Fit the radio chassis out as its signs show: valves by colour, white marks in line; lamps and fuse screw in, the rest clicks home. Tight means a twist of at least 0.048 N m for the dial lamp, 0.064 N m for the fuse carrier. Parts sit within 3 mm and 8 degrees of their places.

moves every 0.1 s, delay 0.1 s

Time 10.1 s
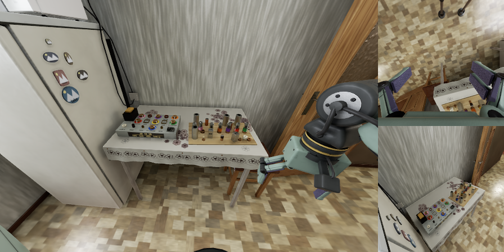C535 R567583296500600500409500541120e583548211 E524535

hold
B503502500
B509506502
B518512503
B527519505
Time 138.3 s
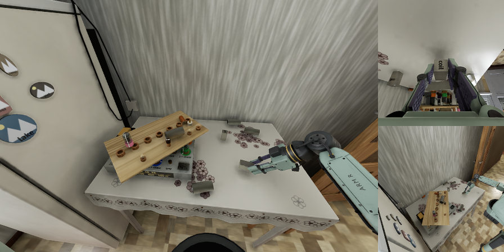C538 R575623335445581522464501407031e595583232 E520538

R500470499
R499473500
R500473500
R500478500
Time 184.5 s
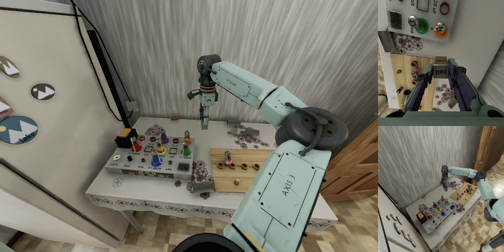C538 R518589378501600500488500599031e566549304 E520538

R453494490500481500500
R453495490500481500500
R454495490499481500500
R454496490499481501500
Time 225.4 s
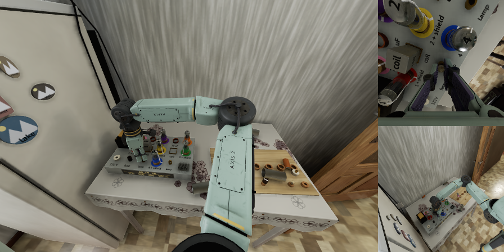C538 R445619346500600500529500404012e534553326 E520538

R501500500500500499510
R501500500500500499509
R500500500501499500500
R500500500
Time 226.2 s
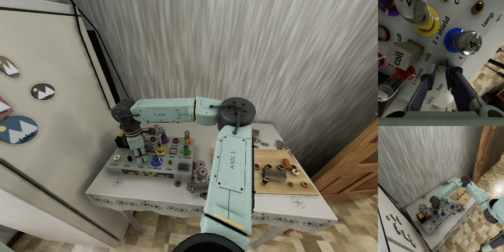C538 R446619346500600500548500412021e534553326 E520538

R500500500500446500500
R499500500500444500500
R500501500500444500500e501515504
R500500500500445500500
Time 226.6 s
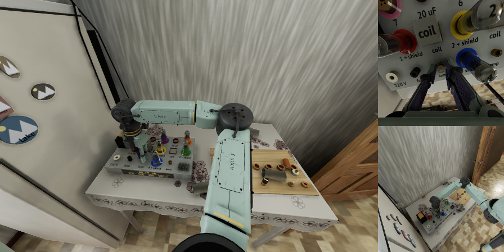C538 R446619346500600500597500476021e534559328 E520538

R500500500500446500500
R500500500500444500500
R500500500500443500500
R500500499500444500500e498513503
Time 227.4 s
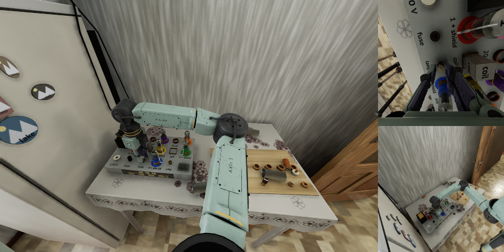C538 R446619346500600500515500599021e534569330 E520538

R500500500500445500500
R500500500500445500500
R500500500500445500500
R500500500500445500500e501495499
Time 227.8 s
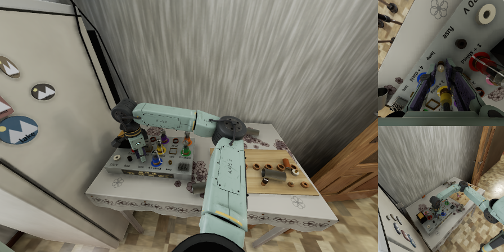C538 R446619346500600500438500578021e534572331 E520538

R500500500500444500500
R500500500500445500500
R500500500500446500500
R500500500500463500500
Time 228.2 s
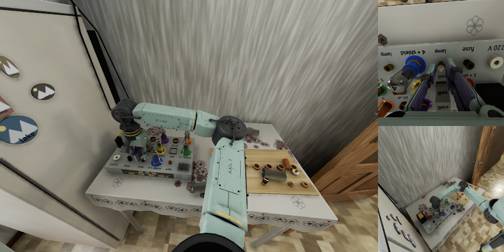C538 R446619346500600500401500517021e534572331 E520538

R500500500500486500500
hold
R500500500500500500487
hold
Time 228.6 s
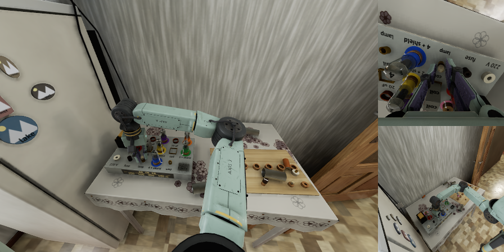C538 R446619346500600500401500483021e534573331 E520538

hold
hold
hold
hold
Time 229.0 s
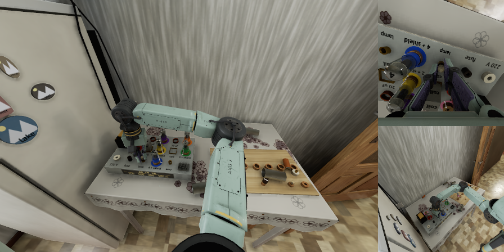C538 R446619346500600500401500483013e534573331 E520538

R500500500500501500500
R500500500500519500500
R500500500500541500500
R500500500500553500500
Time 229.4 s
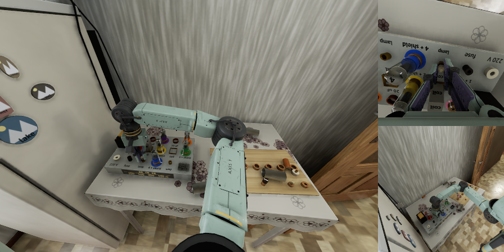C538 R446619346500600500400500494012e534572331 E520538

R500500500500555500500
R500500500500555500500
R499500501500555500500
R499500501500556500500
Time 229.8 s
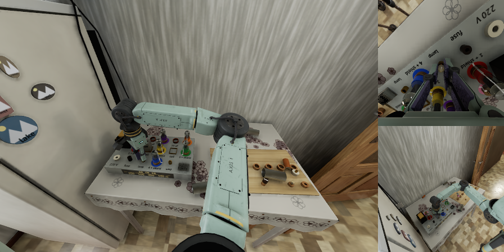C538 R446619345500600500434500576012e534568330 E520538

R499500501500556500500
R500500501500555500500
R500500501500556500500e500491498
R500500501501556500500
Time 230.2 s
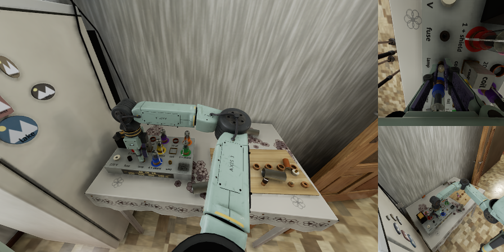C538 R446619345500600499511501599012e534564329 E520538

R500500501501556499500
R500500501500555500500
R500500501500556500500
R500500501500555500500
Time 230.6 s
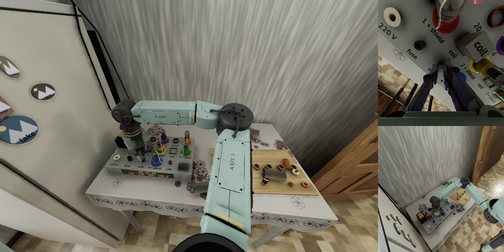C538 R446619345500600500582500558012e534559328 E520538

R500500501500556499500e498488497
R500500501500555499500
R501500501500556500500e498493498
R501500501501556500500e501501500
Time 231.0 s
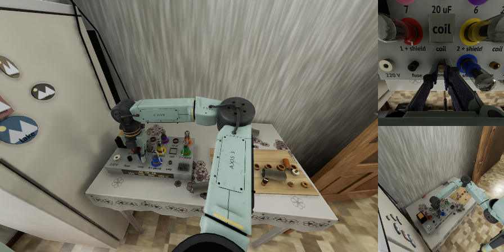C538 R445620345500600499598500478012e534553326 E520538

R501500501500555500500
R501500501500555500500
R501500501500555499500
R501500501500536499500e498491497
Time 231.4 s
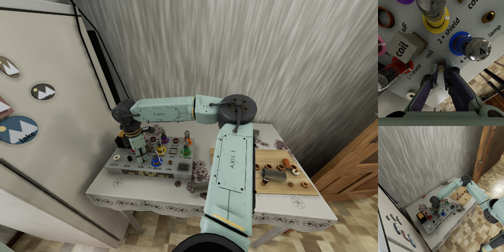C538 R445620345499600500550500413012e534551326 E520538

R501500501500515500500
hold
hold
R501500500501500499510
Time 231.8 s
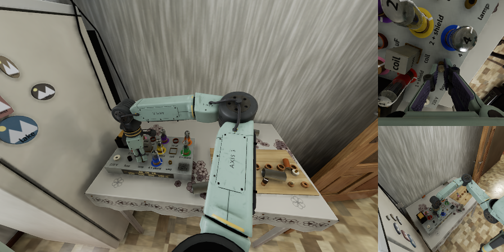C538 R445620346499600499528500404012e533548325 E520538

R501500500501500499509
R501500500500499500500
hold
R499500500500491500500
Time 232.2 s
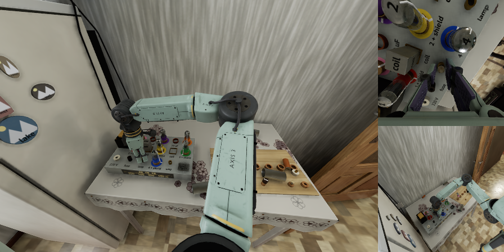C538 R446620345500600500529500404021e533548325 E520538

R499500500500470500500
R500500500500452500500
R501500500500446500500
R500500500500444500500
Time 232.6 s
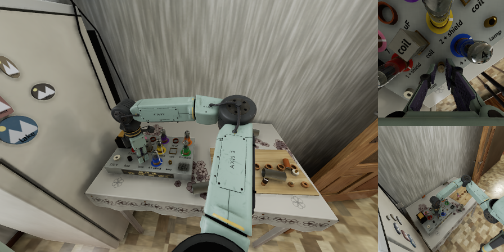C538 R446619345500600500572500430021e534551326 E520538

R500500500500445500500
R500500500500445500500
R500500500500444500500e500517505
R500501500500445500500
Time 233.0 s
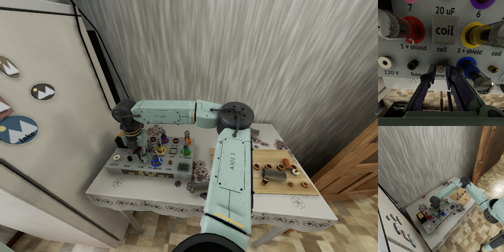C538 R446619346500600500600500506021e534557328 E520538

R499501500500445500500
R500500500500445500500
R500500500500444500500
R500500500500445500500
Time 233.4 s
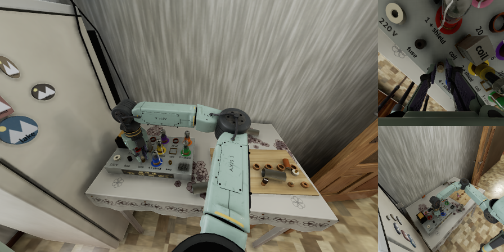C538 R446620346500600500570500571021e534564329 E520538

R500500500500445500500
R500500500500443500500
R499500499500444500500
R500500500500445500500
